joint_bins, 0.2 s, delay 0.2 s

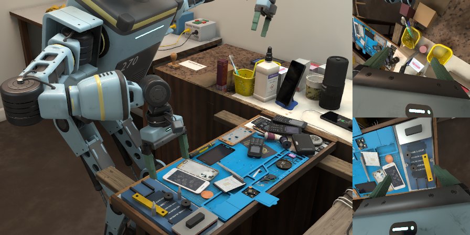R joints 104 73 -79 121 -104 82 62, 459 -358 899, 21 -1 -98, -24 -97 -4, 110. L joints 96 94 -56 94 120 -102 3, 368 516 1025, -2 -46 -89, 6 89 -46, 110. Torso joints 398. Base. Camera 945 -1145 1535, -45 76 -47, 86 51 0

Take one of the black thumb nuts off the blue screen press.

133 129 120 127 127 127 130 255 128 128 128 128 128 128 128 255 128 128 128 128
